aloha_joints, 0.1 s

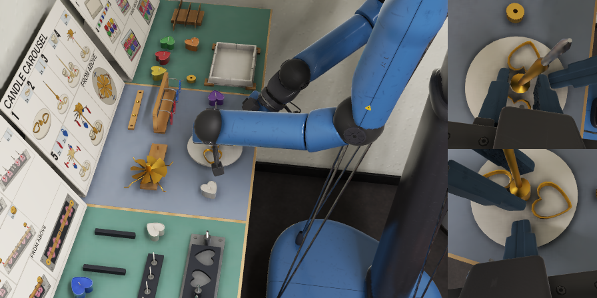R joints -40 -18 90 -17 -36 26, 369 -23 846, 57 26 -78, 41 -91 0, 0. L joints -12 1 75 42 -70 -87, 420 0 862, 3 -64 -77, -100 -5 1, 32. Torso joints 845. Base. Camera 296 1131 1954, 6 -71 -70, -99 -12 3
[-0.214, 0.018, 1.303, 0.725, -1.215, -1.525, 0.34, -0.696, -0.320, 1.579, -0.294, -0.624, 0.454, 0.00, 0.845, 0.000, 0.000, 0.000]

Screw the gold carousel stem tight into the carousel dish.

[-0.183, -0.008, 1.401, 0.702, -1.289, -1.487, 0.34, -0.692, -0.316, 1.568, -0.292, -0.622, 0.450, 0.00, 0.845, 0.000, 0.000, 0.000]
